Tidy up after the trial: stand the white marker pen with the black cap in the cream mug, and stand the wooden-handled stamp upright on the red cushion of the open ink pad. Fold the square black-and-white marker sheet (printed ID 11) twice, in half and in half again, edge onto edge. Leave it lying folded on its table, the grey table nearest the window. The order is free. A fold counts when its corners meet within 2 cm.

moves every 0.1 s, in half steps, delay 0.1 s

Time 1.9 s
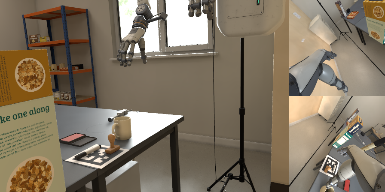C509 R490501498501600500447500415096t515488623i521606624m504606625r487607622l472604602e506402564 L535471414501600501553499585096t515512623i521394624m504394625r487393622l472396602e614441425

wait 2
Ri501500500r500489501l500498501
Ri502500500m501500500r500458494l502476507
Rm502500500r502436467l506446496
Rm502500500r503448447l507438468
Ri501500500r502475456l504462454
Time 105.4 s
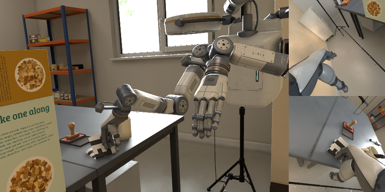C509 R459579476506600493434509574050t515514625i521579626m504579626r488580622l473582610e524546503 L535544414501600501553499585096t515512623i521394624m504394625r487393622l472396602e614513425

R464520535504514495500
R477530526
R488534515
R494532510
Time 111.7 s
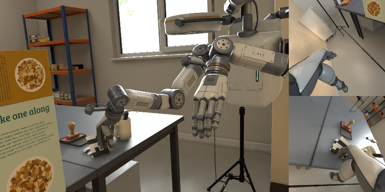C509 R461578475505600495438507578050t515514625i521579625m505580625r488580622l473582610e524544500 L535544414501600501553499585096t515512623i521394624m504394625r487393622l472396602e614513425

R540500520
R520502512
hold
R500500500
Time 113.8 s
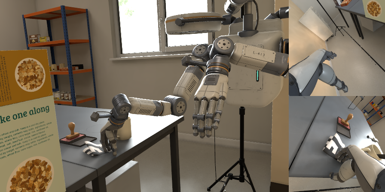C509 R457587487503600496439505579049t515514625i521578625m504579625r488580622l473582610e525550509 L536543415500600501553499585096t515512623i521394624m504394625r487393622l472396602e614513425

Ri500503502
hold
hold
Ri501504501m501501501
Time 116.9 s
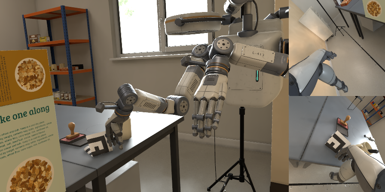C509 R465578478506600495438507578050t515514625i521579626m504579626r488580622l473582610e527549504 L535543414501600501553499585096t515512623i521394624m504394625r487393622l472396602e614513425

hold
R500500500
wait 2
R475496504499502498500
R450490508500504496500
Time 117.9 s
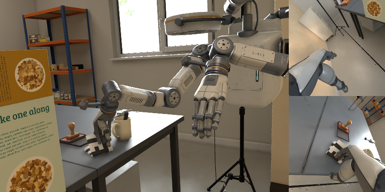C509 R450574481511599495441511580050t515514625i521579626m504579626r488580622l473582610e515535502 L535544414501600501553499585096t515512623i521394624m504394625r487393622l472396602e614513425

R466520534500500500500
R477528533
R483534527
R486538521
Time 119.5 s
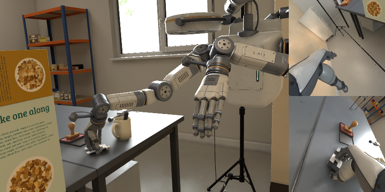C509 R440587491508600496442508581049t515514625i520578624m504579625r488580622l473582610e511533506 L536543415500600501553499585096t515512623i521394624m504394625r487393622l472396602e614513425

R507524496m501501501
R505516497
R504508500i503504501m500501501
R505490497
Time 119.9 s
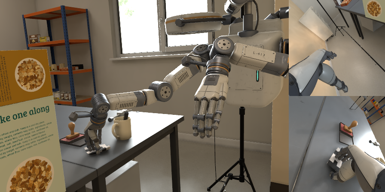C509 R441587491509600496442509581050t515514625i521579626m505580626r488580622l473582610e511534507 L535544414501600501553499585096t515512623i521394624m504394625r487393622l472396602e614513425

R507470492i502504501
R511454483
R519450472i498498500
R529458460i498497499m500499499
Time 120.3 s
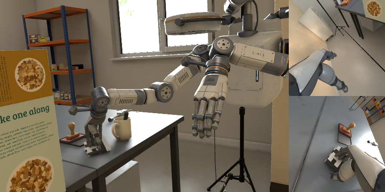C509 R443579487510599495441510580052t515514625i523582626m504580626r488580622l473582610e512534505 L535544414501600501553499585096t515512623i521394624m504394625r487393622l472396602e614513425

R541468454i498497499
R563486465
R580502480
R574510490
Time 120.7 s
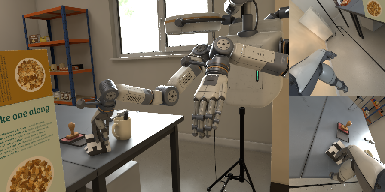C509 R456575480510599495441510580050t515514625i521579625m504579625r488580622l473582610e520541502 L535544414501600501553499585096t515512623i521394624m504394625r487393622l472396602e614513425

R554510496
R530506498
hold
hold
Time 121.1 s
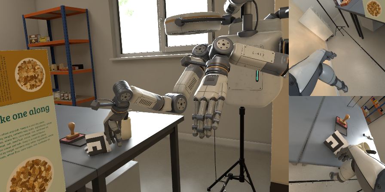C509 R464576479511599495441511580050t515514625i521579625m504579625r488580622l473582610e525546502 L535544414501600501553499585096t515512623i521394624m504394625r487393622l472396602e614513425

hold
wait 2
R477504503498508501500
R453506505499516503500
R439508505499522503500
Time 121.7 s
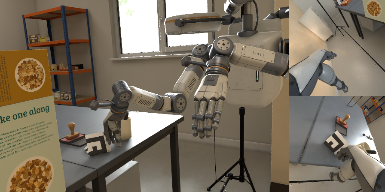C509 R461576480510599494445511583050t515514625i521579625m504579625r488580622l473582610e521542501 L535544414501600501553499585096t515512623i521394624m504394625r487393622l472396602e614513425

R435508505499524503500
R442508515499518503500
R456512523498512501500
R469518527498508501500
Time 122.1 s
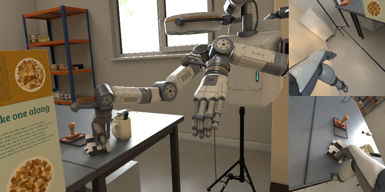C509 R448578482508599492457511590050t515514625i521579625m504579625r488580622l473582610e512528500 L535544414501600501553499585096t515512623i521394624m504394625r487393622l472396602e614513425

R481522528
R490526523
R493526517
R496526514
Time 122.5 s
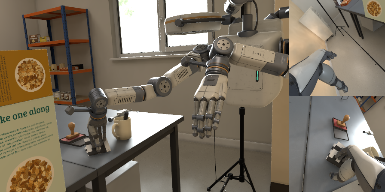C509 R444583487507599491460511591050t515514625i521579625m504579625r488580622l473582610e510528503 L535544414501600501553499585096t515512623i521394624m504394625r487393622l472396602e614513425

R497524511
R498516505
hold
R500506500
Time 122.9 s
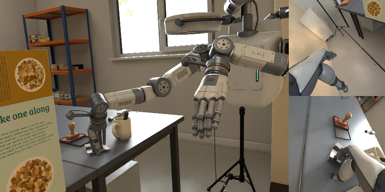C509 R443587489507599491459511591049t515514625i521578625m504579625r488580622l473582610e510528504 L535544414501600501553499585096t515512623i521394624m504394625r487393622l472396602e614513425

hold
Ri501502500
hold
R503504496i501503501
R503504494
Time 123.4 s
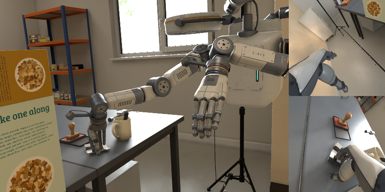C509 R443587489507599492460510591049t515514625i521578625m504579625r488580622l473582610e509528503 L535544414501600501553499585096t515512623i521394624m504394625r487393622l472396602e614513425

R504504491i501503501
R504506491
R504506491
R506506490
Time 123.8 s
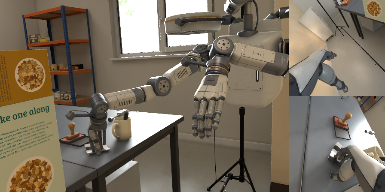C509 R443586488506599492460510591051t515514625i521581626m504579625r488580622l473582610e509527503 L535544414501600501553499585096t515512623i521394624m504394625r487393622l472396602e614513425

hold
R503506496i500499500
hold
Ri499498500
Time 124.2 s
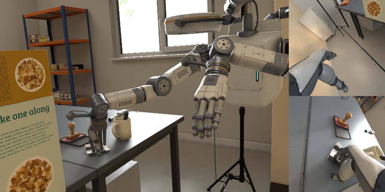C509 R444586487506599492459510591051t515514625i521581626m504579625r488580622l473582610e510527502 L535544414501600501553499585096t515512623i521394624m504394625r487393622l472396602e614513425

Rt500502500m500498501r500497500l500499500
R502504499495500496500t500503499m500499500r500495500l500495500
R501502502490500494500t500501500r500499500l500498500
R500502504491498496500t500504500i500495500m500496500r500497500l500497500
R499504507t500504500m500495500r500495500l500497500
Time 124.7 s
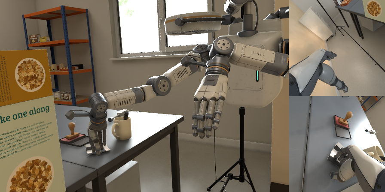C509 R443586487508599488460515590048t515516624i521580626m504578625r488577622l473579610e510529504 L535544414501600501553499585096t515512623i521394624m504394625r487393622l472396602e614513425

R500506504i500494500
R500506504t500504500i500494500m500495500r500494500l500497500
R500506504t500504500i500494500m500495500l500497500
R498504505i500494500m500495500r500495500l500497500
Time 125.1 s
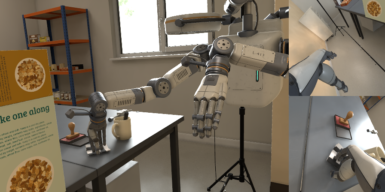C509 R443586489508599487459515590036t515521624i521572626m504572625r488571622l472575610e510529504 L535544414501600501553499585096t515512623i521394624m504394625r487393622l472396602e614513425

R498504505t500504500i500495500m500495500r500496500l500496500
R500504504t500504500l500496500
R500504504t500504500l500496500
Rt499500500i500499500r500496500l500493500
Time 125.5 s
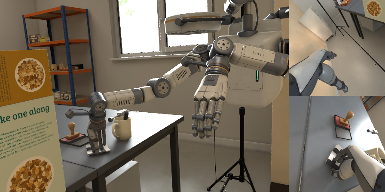C509 R442587490509599487459515590025t515525624i521565625m504566625r488566622l472570610e509529505 L535544414501600501553499585096t515512623i521394624m504394625r487393622l472396602e614513425

Rt500504499i500497500m500498500r500494500l500492500
Rt499500500i500501500m499500500r500498500l500497500
Rt500505500i500499500m500499500r500497500l500497499
Rt500500501i501503500m500501500r500504500l500504500
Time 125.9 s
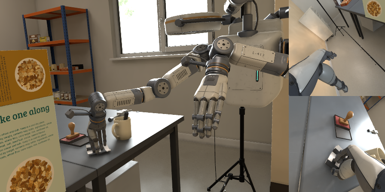C509 R442587490509599487459515590021t515528624i521563625m504565625r488562622l472564609e509529505 L535544414501600501553499585096t515512623i521394624m504394625r487393622l472396602e614513425

Rl500504500
R501504497505500502500t500499500i501503501
R501506497515500508500i500503501
R502506495520500508500
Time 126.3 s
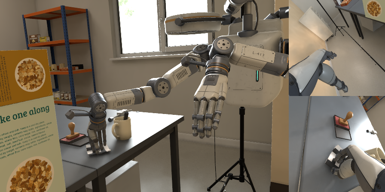C509 R443587490506599492459510591021t515528624i521564625m504565625r488565622l472568609e509528504 L535544414501600501553499585096t515512623i521394624m504394625r487393622l472396602e614513425

R502506495518500509500i500504501
R504506498515500508500t500502500i500501501m500498500r500499500l500499500e485442481
R504506500512500505500t500505499i500499500m500499500r500495500l500495500e490438485
R506504499t500506499i500498500
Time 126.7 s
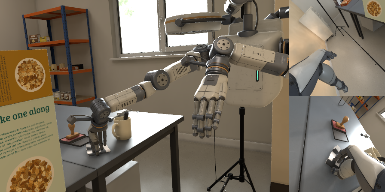C509 R443587489501600504458497591020t515530624i521565626m504565625r488564622l472566610e507517500 L535544414501600501553499585096t515512623i521394624m504394625r487393622l472396602e614513425

Rt500506499i500497499m500499500r500496500l500495500
hold
Ri500497499r500498500
Rm500499500
hold
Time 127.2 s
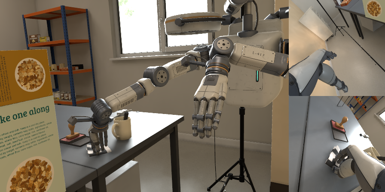C509 R443587489501600504459497591013t515534624i521562625m504563625r488559622l472561609e507517499 L535544414501600501553499585096t515512623i521394624m504394625r487393622l472396602e614513425

Rt500502500l500499500
Rm500499500
Rt500500499i500500501m500501500r500502500l500501500
Rt500494500i500504500m500504500r500507500l500507500
Rt500490500i500507500m500507500r500509500l500508500
Rt500490501i500508500r500509500l501509500
Rt500491501i500507501r500506500l501507500
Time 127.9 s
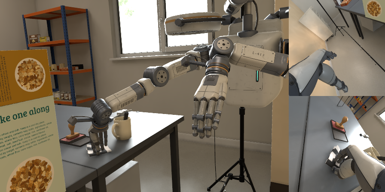C509 R443588489501600504459496591022t515529623i521566625m504568625r488566622l472567610e507517499 L535544414501600501553499585096t515512623i521394624m504394625r487393622l472396602e614513425

Rt500492501i500505501
Rt500492501
hold
hold
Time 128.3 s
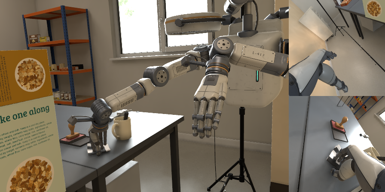C509 R443587489501600504459497591032t515523624i521572626m504570625r488571622l473573610e507517499 L535544414501600501553499585096t515512623i521394624m504394625r487393622l472396602e614513425

Rt500495501
hold
Ri499500500
Ri500499500
R502498499t500497501e501496502 L500494500e500492500
R502484499t500498501e501482502 L500478500e500476500
R500464500t500501500e499460498 L500462500e500462500
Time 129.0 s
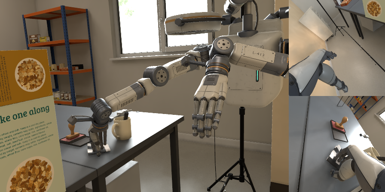C509 R443587489501600504459497591036t515519625i521571626m504570625r488571622l473573610e507515500 L535542414501600501553499585096t515512623i521394624m504394625r487393622l472396602e614511425

R499450503t500504500i500499500e499450498 L500452500e498456501
R501446502t500504499e499450498 L500448500e498452501
R501452502e500454500 L500452500e500454500
R500458500e500458500 L500458500e500456500
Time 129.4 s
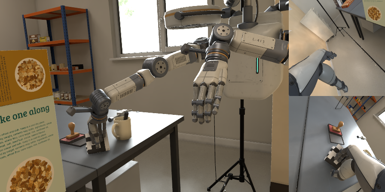C509 R443576489501600505459496591032t515523625i521570626m504570625r488571622l473573610e507504499 L535532414501600501553499585096t515512623i521394624m504394625r487393622l472396602e614501425

R500468500e503468501 L500468500e503462501
R502484499e503484501 L500486500e502480499
hold
hold
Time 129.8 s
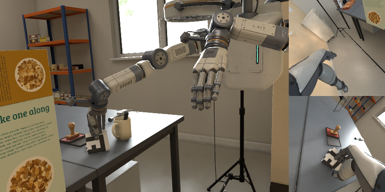C509 R444570489501600504459497591031t515523624i521570626m504570625r488571622l473573610e507499500 L535526415501600501553499585096t515512623i521394624m504394625r487393622l472396602e615496425

hold
hold
hold
hold
R498496496
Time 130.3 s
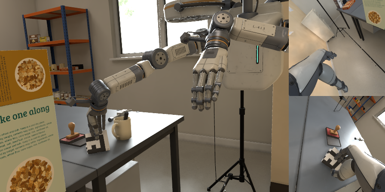C509 R443571489501600504459497591031t515523624i521570626m504570625r488571622l473573610e507499500 L535526414501600501553499585096t515512623i521394624m504394625r487393622l472396602e615496425

R498488492
R499484485498498501500e503512496
R498480483497496499500e508518498
R502476483e512524496
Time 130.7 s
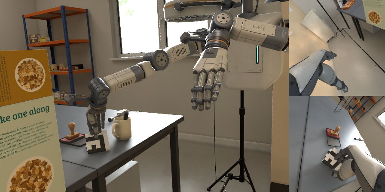C509 R443568487501600503458497591031t515523624i521570626m504570625r488571622l473573610e509503499 L535526414501600501553499585096t515512623i521394624m504394625r487393622l472396602e614496425

R505470479497496499500
R509468479495496498500
R514466484495498498500
R519468488494498497500
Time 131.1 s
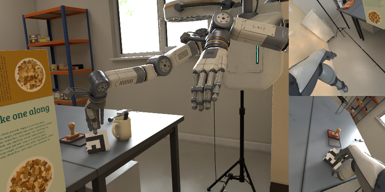C509 R445561483502600501455500589031t515523624i521570626m504570625r488571622l473573610e512509498 L535526414501600501553499585096t515512623i521394624m504394625r487393622l472396602e614496425

R522470491494498497500
R524472494494498497500
R523474497494498497500
R522478500493498495500
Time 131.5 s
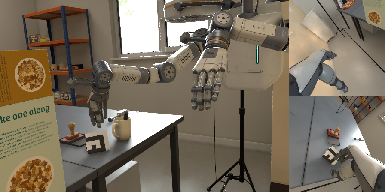C509 R450555481504600496454506589031t515523624i521570626m504570625r488571622l473573610e515515499 L535526414501600501553499585096t515512623i521394624m504394625r487393622l472396602e614496425

R521484500495498496500
R516488501496498497500
R512492501
Re505500493
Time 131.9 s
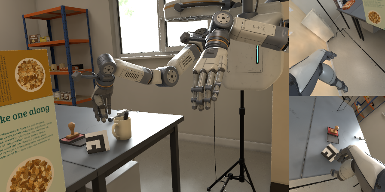C509 R454551481507599492453510588031t515523624i521570626m504570625r488571622l473573610e517518499 L535526414501600501553499585096t515512623i521394624m504394625r487393622l472396602e614496425

hold
hold
hold
R500506500e498504501 L500504500e500506500
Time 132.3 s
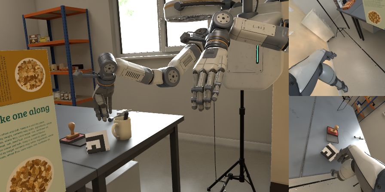C509 R454551481507599492453510588031t515523624i521570626m504570625r488571622l473573610e518518499 L535526415501600501553499585096t515512623i521394624m504394625r487393622l472396602e615496425

R500518500e498516501 L500516500e500518500
R500532500e500530500 L498532501e500530500
R500544500e500538500 L498544501e500540500
R500546500e500540500 L500544500e500542500
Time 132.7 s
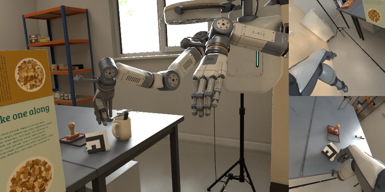C509 R454558481507599492453510588031t515523624i521570626m504570625r488571622l473573610e518524499 L535533415501600501553499585096t515512623i521394624m504394625r487393622l472396602e615502425

R500544500e500540500 L500542500e502540499
R500538500e499538498 L500540500e502538499
R500536500e499538498 L500538500e500538500
R500536500e499538498 L500536500e500538500
